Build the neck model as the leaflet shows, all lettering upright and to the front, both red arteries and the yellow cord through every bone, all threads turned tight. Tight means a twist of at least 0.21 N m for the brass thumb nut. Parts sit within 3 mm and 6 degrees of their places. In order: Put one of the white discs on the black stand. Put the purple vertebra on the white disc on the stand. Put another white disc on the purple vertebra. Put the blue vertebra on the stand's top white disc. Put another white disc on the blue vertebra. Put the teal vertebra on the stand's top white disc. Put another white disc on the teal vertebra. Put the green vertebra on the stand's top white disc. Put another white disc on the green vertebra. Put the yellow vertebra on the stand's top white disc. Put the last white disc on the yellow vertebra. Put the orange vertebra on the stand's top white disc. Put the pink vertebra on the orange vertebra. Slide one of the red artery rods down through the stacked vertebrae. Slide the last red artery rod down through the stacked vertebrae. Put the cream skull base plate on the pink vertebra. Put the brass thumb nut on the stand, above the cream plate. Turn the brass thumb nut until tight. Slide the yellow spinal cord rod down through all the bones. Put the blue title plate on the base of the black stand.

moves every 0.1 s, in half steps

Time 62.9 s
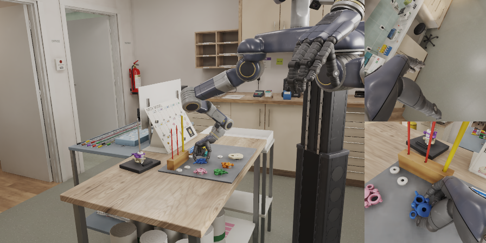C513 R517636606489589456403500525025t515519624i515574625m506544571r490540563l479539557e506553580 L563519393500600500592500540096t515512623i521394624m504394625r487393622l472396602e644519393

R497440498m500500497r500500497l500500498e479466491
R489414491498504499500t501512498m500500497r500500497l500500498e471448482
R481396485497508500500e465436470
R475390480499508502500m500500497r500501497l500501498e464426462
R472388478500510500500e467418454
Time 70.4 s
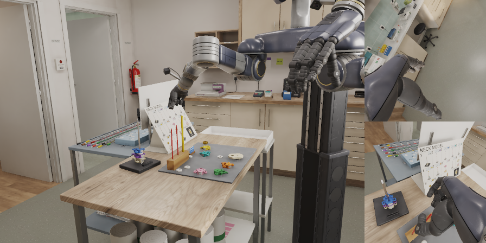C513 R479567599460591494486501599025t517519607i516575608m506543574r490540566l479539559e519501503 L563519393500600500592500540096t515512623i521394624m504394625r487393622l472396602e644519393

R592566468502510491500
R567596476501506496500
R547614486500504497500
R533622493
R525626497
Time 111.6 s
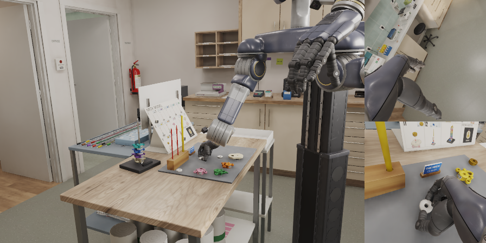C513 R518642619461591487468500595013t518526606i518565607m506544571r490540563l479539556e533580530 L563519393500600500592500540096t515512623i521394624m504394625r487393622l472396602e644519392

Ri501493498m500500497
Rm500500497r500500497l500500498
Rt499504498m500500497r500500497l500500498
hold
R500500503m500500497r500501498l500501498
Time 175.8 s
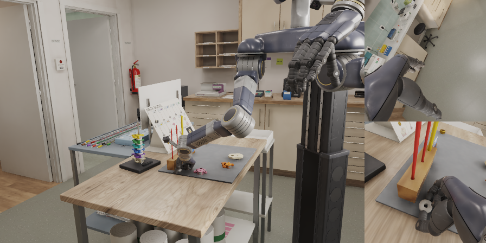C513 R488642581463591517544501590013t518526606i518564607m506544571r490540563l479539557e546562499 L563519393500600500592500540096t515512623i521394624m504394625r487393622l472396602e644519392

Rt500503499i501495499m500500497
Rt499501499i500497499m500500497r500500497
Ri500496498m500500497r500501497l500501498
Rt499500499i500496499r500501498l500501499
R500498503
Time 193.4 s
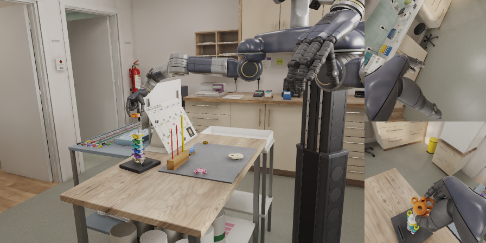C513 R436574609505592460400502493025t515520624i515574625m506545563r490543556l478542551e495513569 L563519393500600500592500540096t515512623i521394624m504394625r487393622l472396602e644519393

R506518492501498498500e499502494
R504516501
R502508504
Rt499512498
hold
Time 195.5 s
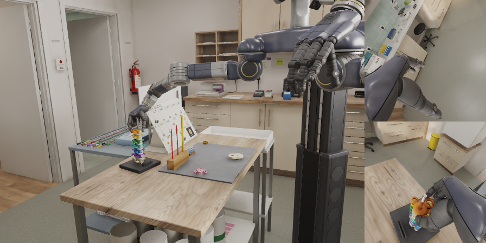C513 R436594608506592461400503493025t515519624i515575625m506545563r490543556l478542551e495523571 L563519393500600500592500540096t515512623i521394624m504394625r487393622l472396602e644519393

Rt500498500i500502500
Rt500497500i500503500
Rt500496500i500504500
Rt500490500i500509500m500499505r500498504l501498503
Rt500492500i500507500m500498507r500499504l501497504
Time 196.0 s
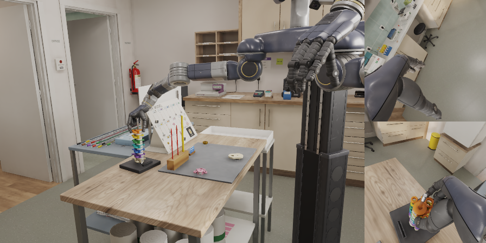C513 R436594608506592461400503493033t515514624i515580626m506544564r490542557l478542551e495523571 L563519393500600500592500540096t515512623i521394624m504394625r487393622l472396602e644519393

Rm500498507r500498507l500499504
Rm500500506r500500504l500499502
Rm500501504r500500504l500500502
Rm500501503r500500502
Rr500500502l500500502
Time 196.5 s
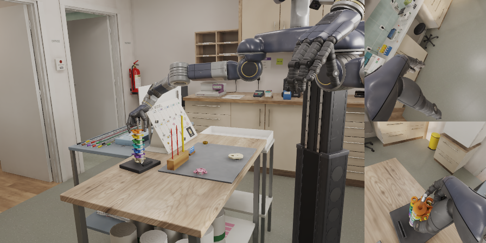C513 R436594608506592461400503493041t515508624i515585626m506543574r490541564l478540557e495523571 L563519393500600500592500540096t515512623i521394624m504394625r487393622l472396602e644519393

hold
Rr500500502l500500502
Rr500499501
Rr500499501
R502494501l501500501
R501476508
R504456518502504501500
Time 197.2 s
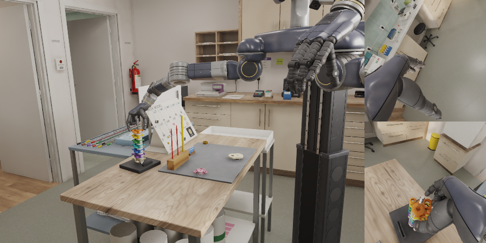C513 R436591609505592461400503493041t515508624i515585626m506544574r490540566l479540559e495522571 L563519393500600500592500540096t515512623i521394624m504394625r487393622l472396602e644519393

R519444530504518501500l500499501
R537442534507532501500
R548446510510540500500e494444427
R555450479511544499500e498444399
R561454461512548497500e508454377
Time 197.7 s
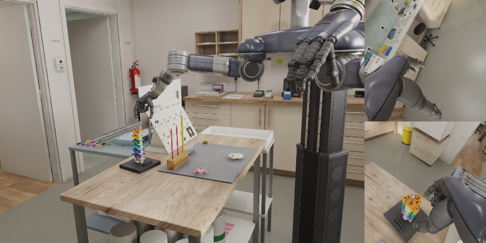C513 R445578613494595468403502523041t515508624i515585626m506544574r490540566l478539560e494510556 L563518393500600500592500540096t515512623i521394624m504394625r487393622l472396602e644519393

R569452455514554496500e523458361
R576452453514560496500e540466356
R578458452512564494500e557474357
R580472453509564492500e568484365
R578484452506564492500e577498380
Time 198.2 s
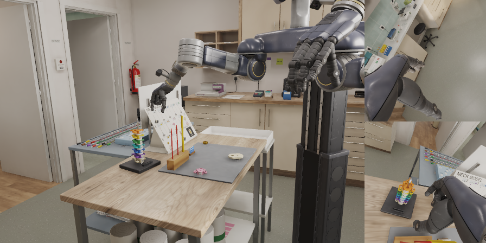C513 R467566599484598487435500576041t515508624i515585626m506544574r490540566l478539560e506501518 L563519393500600500592500540096t515512623i521394624m504394625r487393622l472396602e644519393

R577498454504566495500e584510390
R576514455502566497500
R576532455501564498500
R576552455500564503500
R575570457499564507500
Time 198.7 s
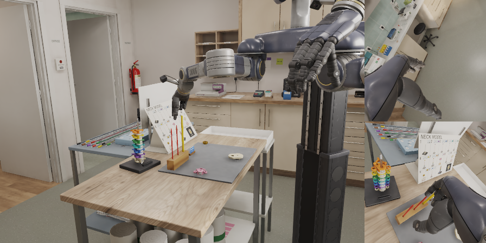C513 R488574586479598499491499600041t515508624i515585626m506544574r490540566l478539560e530511492 L563519392500600500592500540096t515512623i521394624m504394625r487393622l472396602e644519392

R569588460500560510500e587586451
R567600464501558511500e586584466
R564604464503554512500e587586480
R561604464504552514500e586576488
R561604464506552515500e574564500
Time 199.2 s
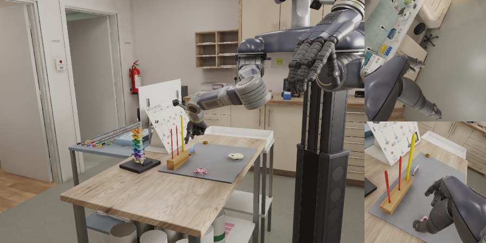C513 R505602576470594516542499591041t515508624i515585626m506544574r490540566l478539560e554534484 L563519392500600500592500540096t515512623i521394624m504394625r487393622l472396602e644519392

R560604466506552515500
R557600466506550512500
R549588470507546511500
R537564478504534508500e511524509
R523540487502520504500e499510504
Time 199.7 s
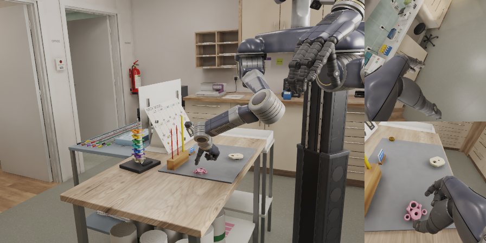C513 R518625568470589533574500568041t515508624i515585626m506544574r490540566l478539560e567547486 L563519392500600500592500540096t515512623i521394624m504394625r487393622l472396602e644519392

R509518495500510503500
hold
hold
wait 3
R499500502
hold
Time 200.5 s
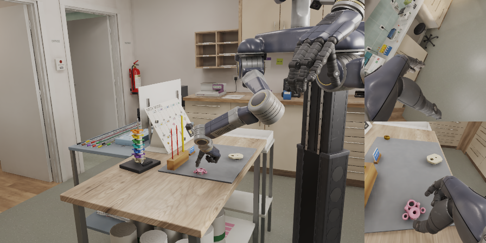C513 R519626568470589534576500566041t515508624i515585626m506544574r490540566l478539560e566547486 L563519392500600500592500540096t515512623i521394624m504394625r487393622l472396602e644519392

hold
R494512511
R488526519
R484536520
R486540517498498499500
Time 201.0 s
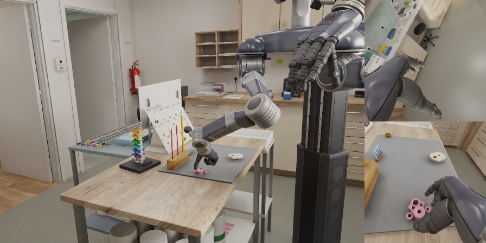C513 R516631570470589535576500566041t515508624i515585626m506544574r490540566l478539560e563552489 L563519392500600500592500540096t515512623i521394624m504394625r487393622l472396602e644519392

R493538512
R498530506
R500516503
hold
hold
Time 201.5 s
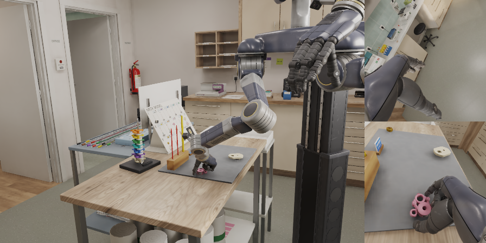C513 R515637571470589534575500566041t515508624i515585626m506544574r490540566l478539560e561556491 L563519392500600500592500540096t515512623i521394624m504394625r487393622l472396602e644519392

hold
Rt500504500i500496500
Rt500512500i500488500
hold
Rt500510500i500488500
Rt500509500i500497500
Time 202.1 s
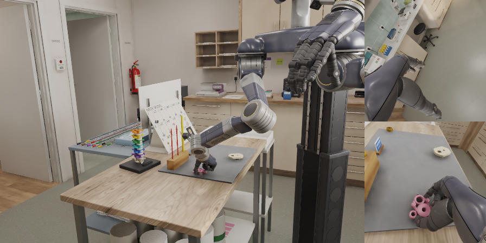C513 R515637571470589534575500566026t515518625i515575626m506544574r490540566l478539560e561556491 L563519392500600500592500540096t515512623i521394624m504394625r487393622l472396602e644519392

Rt500501499i501495499l500500499
Rt501505499i502491498m500500498r500500498l501501498
Rt501508498i502486497m500500497r500500497l501500497
R500496503t501510498i501489498m500500497r500500497l501501497
R500476503t501513498i501489498m500500497r500500497e497484490
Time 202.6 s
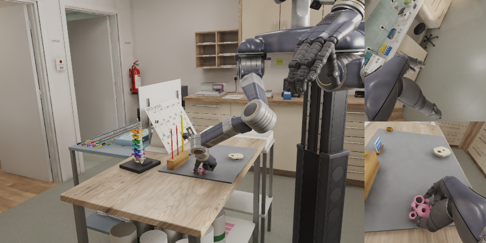C513 R515637571470589534575500566025t515517624i516572625m506544571r490540564l479539557e561556491 L563519392500600500592500540096t515512623i521394624m504394625r487393622l472396602e644519392

R500452503m500500497r500500497l501500498e498470483
R495422506500498500500t501512498m500500497r500500497l500500498e498458480
R486398512500496500500m500500497r500500497l500500498e496450479
R478386515500492500500e492448481
R474382520500490500500m500500497r500501497l500501498e488448483
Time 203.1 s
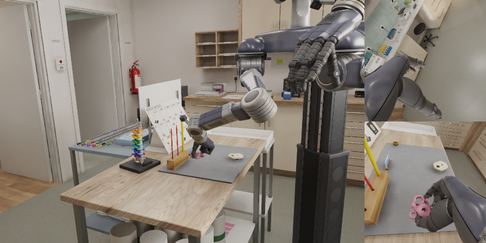C513 R512617573469589533573500568025t515518624i515572625m507544567r490540560l479540554e560544486 L563519392500600500592500540096t515512623i521394624m504394625r487393622l472396602e644519392

R471380523502490501500e483448486
R467382525502488501500i501488498m500500497l500501498e477450490
R458386528500484500500e465452496
R447392535500478500500m500501498r499501499l500501499e453452501
R433406546502472501500e440456509
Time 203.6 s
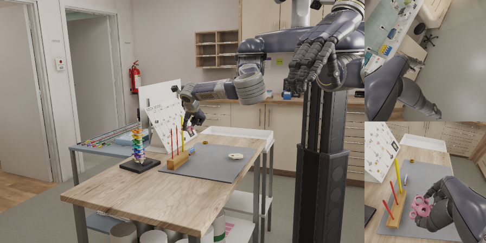C513 R501582579465590527562501578025t515519624i515572625m507544563r490541557l478541552e551529484 L563519392500600500592500540096t515512623i521394624m504394625r487393622l472396602e644519392

R418422555502464501500e425454517
R406444561502458501500r500502499l500500499e410442531
R400462566502454501500
R393482568502450501500
R392498570502450501500e400428582
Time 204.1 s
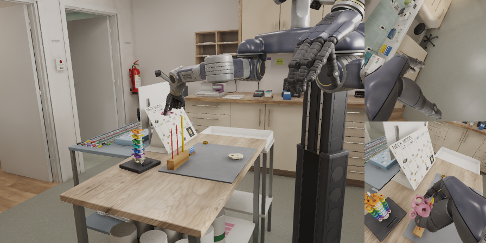C513 R475569595457590512527500596025t515518624i515572625m507545563r490543556l478542551e526513495 L563519392500600500592500540096t515512623i521394624m504394625r487393622l472396602e644519392

R393508571500450503500e404426600
R393512568500448503500e413442610
R396514568500450503500e424472613
R402514563500454503500e437496606
R424510547500464503500e456512582
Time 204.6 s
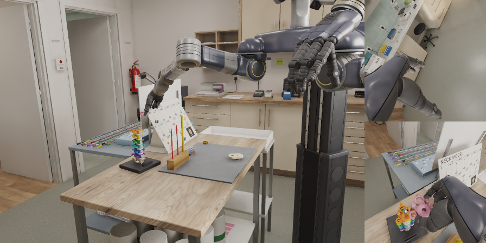C513 R446572612456589491481500598025t515518624i515572625m507545563r490543556l478542551e503501524 L563519393500600500592500540096t515512623i521394624m504394625r487393622l472396602e644519393

R450508532500476503500e474512556
R474504513500488503500
hold
hold
hold
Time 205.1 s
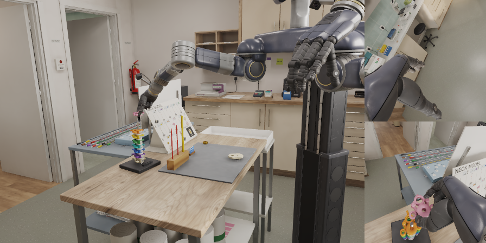C513 R439573616457589487471500596025t515518624i515572625m507545563r490543556l478542551e500503532 L563519393500600500592500540096t515512623i521394624m504394625r487393622l472396602e644519393

R502500501
hold
R499500492498500499500
R494500472497502495500
R491502463497502495500
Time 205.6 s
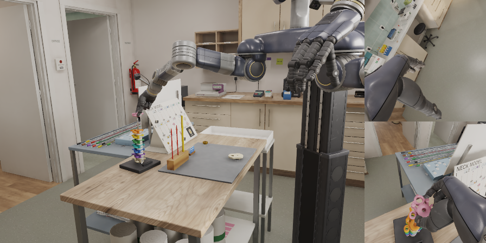C513 R438573612458590486471502596025t515518624i515572625m507545563r490543556l478542551e500503530 L563519393500600500592500540096t515512623i521394624m504394625r487393622l472396602e644519392

R494510469495502496500
R498516480
R501518493
R502516501
hold
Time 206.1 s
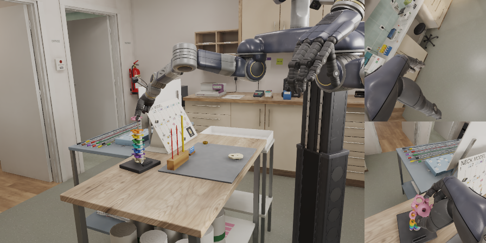C513 R437577608459590484472504596025t515519624i515572625m507545563r490543556l478542551e501505527 L563519393500600500592500540096t515512623i521394624m504394625r487393622l472396602e644519393

hold
Rt502511499
hold
hold
hold
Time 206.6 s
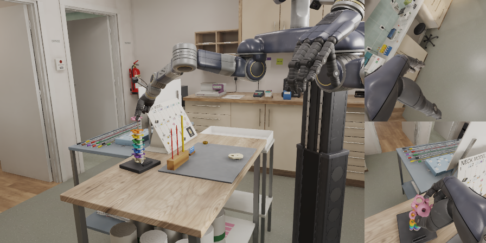C513 R437577608459590484472504596025t516518624i515572625m507545563r490543556l478542551e501505527 L563519393500600500592500540096t515512623i521394624m504394625r487393622l472396602e644519392

R504498501
hold
hold
hold
R502516501e496506505
R502536501e494514508
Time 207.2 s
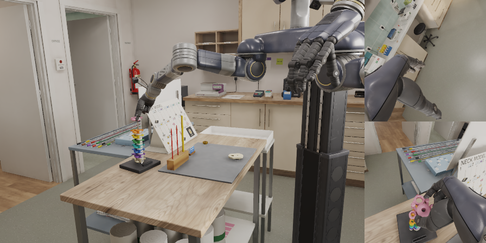C513 R437578608459590484472504596025t516518625i515572625m507545563r490543556l478542551e501505527 L563519393500600500592500540096t515512623i521394624m504394625r487393622l472396602e644519393

R503546502
R503546502
R502536501
R502524501
R503512500
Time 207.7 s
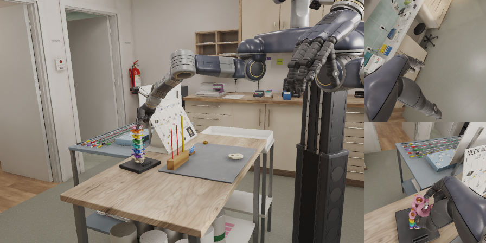C513 R437589608459590484472504596025t516518625i515572625m507545563r490543556l478542551e499512529 L563519393500600500592500540096t515512623i521394624m504394625r487393622l472396602e644519392

hold
hold
hold
Rt500506499i500494499
Rt500499500i500499500
Rt500498500i500501500
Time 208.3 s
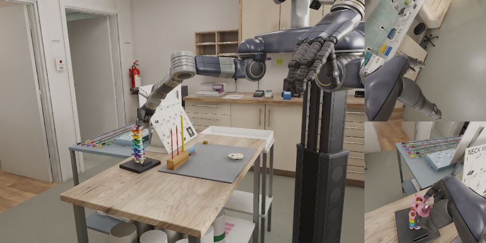C513 R437589608459590484472504596025t516518625i515573626m507545563r490543556l478542551e499512528 L563519393500600500592500540096t515512623i521394624m504394625r487393622l472396602e644519392

Rt500497500i500503500
Rt500496500i500504500
Rt500493500i500509500m500499503r500499502l500499501
Rt500493500i501509500m500499506r500497504l501498505
Ri500507500m500500507r500499505l500499504
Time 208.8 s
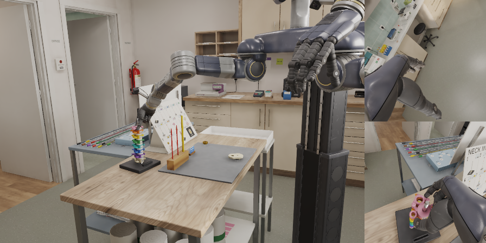C513 R437589608459590484472504596037t516511625i515582626m507544565r490542558l478540552e499512528 L563519393500600500592500540096t515512623i521394624m504394625r487393622l472396602e644519393

Rm500500506r500499503l501498504
Rm500500506r500500502l501499504
Rt499500500r500500502l501499504
Rr500500502l500501503
Rr500500502l500500502
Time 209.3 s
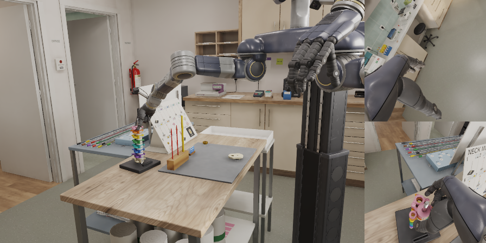C513 R437589608459590484472504596041t515509625i515585626m506544574r490541563l478539559e499512528 L563519393500600500592500540096t515512623i521394624m504394625r487393622l472396602e644519393

Rr500500502l500500501
Rr500500502
hold
Rr500499501
R508486503t500507500i500493500r500499501
R516464505t500511500i500489500e505470497
R546456506501494498500t500511500i500489500
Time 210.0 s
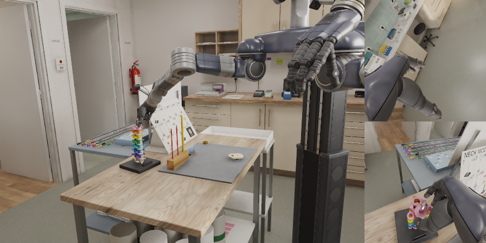C513 R440584608460590484471504596029t515516625i515577626m506544574r490540566l478539559e500509528 L563519393500600500592500540096t515512623i521394624m504394625r487393622l472396602e644519393

R589466504502484497500t500510500i500488500
R616480492502472497500t500509500i500486500
R623490473502458497500t500510500i500493500
R621496460505448497500t500506500i500495500e501522493
R615498458507446498500t501504499i501493498e494524501
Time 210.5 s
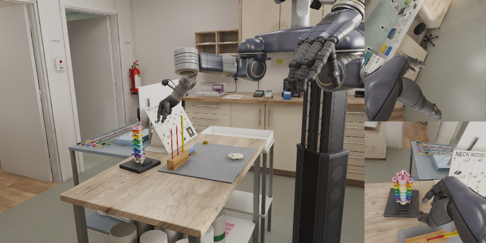C513 R468580603468592477445502583011t515528625i515565626m507544574r490540566l478539559e502509523 L563519393500600500592500540096t515512623i521394624m504394625r487393622l472396602e644519393

R598500463506454499500t500502500i500497500e490524515
R572502473503466500500t500502499i500496499e490520520
R544502486500480500500t501506499i501495499m500500498r500500499l500501499e490512515
R519502495498492499500t500502500i500501500m500500501r500500501l501500500
hold
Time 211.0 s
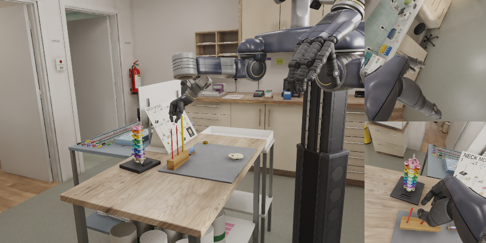C513 R485580596475593473425499566003t515533624i516559625m507544574r490540566l479539559e500513526 L563519393500600500592500540096t515512623i521394624m504394625r487393622l472396602e644519392

R502502501r500500501l500500501
hold
hold
hold
R502502504
hold
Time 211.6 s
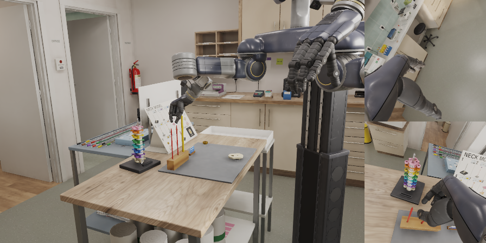C513 R485581596475593472425500566005t515532624i516561625m507544575r490540566l478539560e500513526 L563519393500600500592500540096t515512623i521394624m504394625r487393622l472396602e644519393

hold
hold
R491516488
R482534478
R485542480
R492540491e503520492
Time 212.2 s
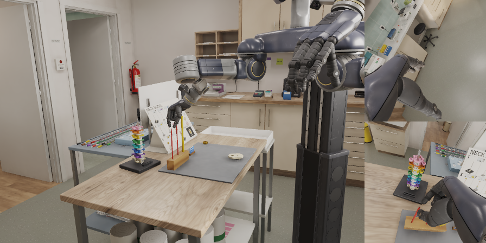C513 R482587593476593472425500566005t515532624i516561625m507544575r490540566l478539560e502517522 L563519393500600500592500540096t515512623i521394624m504394625r487393622l472396602e644519392

R497526498e500510503
hold
hold
hold
hold
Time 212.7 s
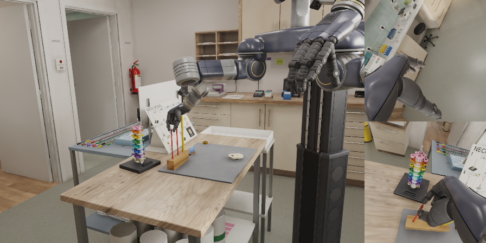C513 R482590592475593472425500566005t515532624i516561625m507544575r490540566l478539560e501518523 L563519393500600500592500540096t515512623i521394624m504394625r487393622l472396602e644519393

hold
hold
R500498500
hold
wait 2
Rt500505500i500496500
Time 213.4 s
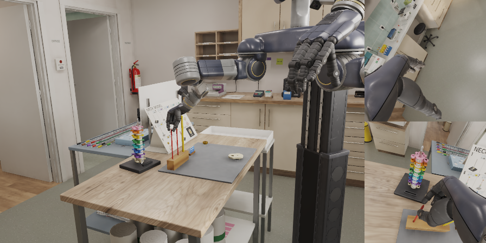C513 R481590592475593472425500566005t515532624i516561625m507544575r490540566l478539560e502518522 L563519393500600500592500540096t515512623i521394624m504394625r487393622l472396602e644519393

hold
R502500504t500505500i501495500
Rt500505500i501495500
Rt500504500i501495500
Rt500501500i500498500
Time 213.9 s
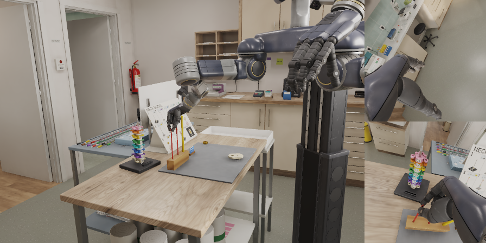C513 R481590592475593472425500566000t515538625i516556626m507544575r490540566l478539560e502518522 L563519393500600500592500540096t515512623i521394624m504394625r487393622l472396602e644519393

Rt500504498i500495498m500500498r500500498l501500499
R502500501t501506497i501494497m500500497r500500497l501500497
Rt500508498i501493498m500500497
Rm500500497r500500497l500500497
Rm500500497r500500497l500500498
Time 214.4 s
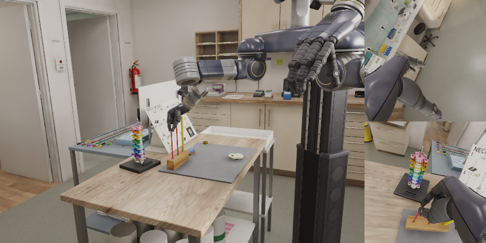C513 R481590592475593472425500566000t515538624i516555626m507544572r490540564l479539557e502518522 L563519393500600500592500540096t515512623i521394624m504394625r487393622l472396602e644519393

Rt501507498m500500497l500500498
hold
Rm500500497r500501498l500501498
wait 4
R503502502
hold
hold
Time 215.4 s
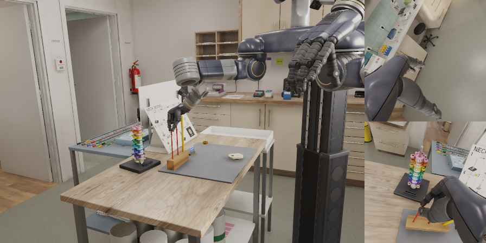C513 R482590592475593472425500566000t515539625i516555626m507544567r490541559l479540554e502518522 L563519393500600500592500540096t515512623i521394624m504394625r487393622l472396602e644519393

hold
R500486503
R500468503
R502448501
R502434501498498499500e508452493
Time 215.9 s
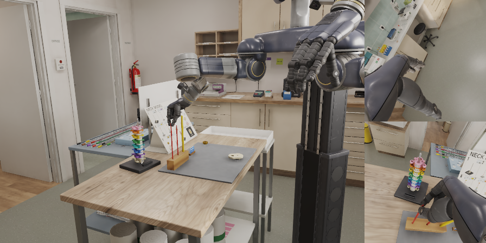C513 R481582592476593472425500566000t515539625i516555626m507544567r490541559l479540554e502514521 L563519393500600500592500540096t515512623i521394624m504394625r487393622l472396602e644519393

R496422502e512444491
R487418500499496502500e515446491
R465426496499488502500e513452493
R441434494500480500500
R429438493500476500500
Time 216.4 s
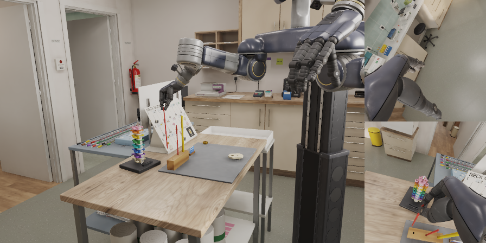C513 R472561591479593469418500557000t515539625i516555626m507544567r490541559l479540554e505501520 L563519393500600500592500540096t515512623i521394624m504394625r487393622l472396602e644519392

R429438493500478500500
R430438496500478500500e500472520
R430438498499476502500
R429440506499476502500
R427442511499476502500e478502547
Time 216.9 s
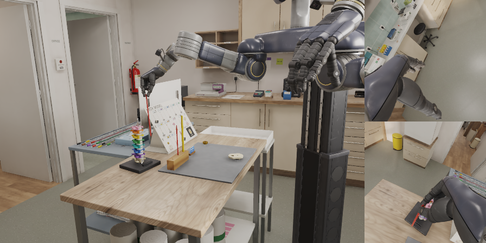C513 R452544590486593465407500537000t515539625i516555626m507544567r490541559l479540554e504495526 L563519393500600500592500540096t515512623i521394624m504394625r487393622l472396602e644519393

R427448521499478502500e472512562
R430458531500478500500
R442470541499480502500
R458484546499486502500
R477494543499492502500
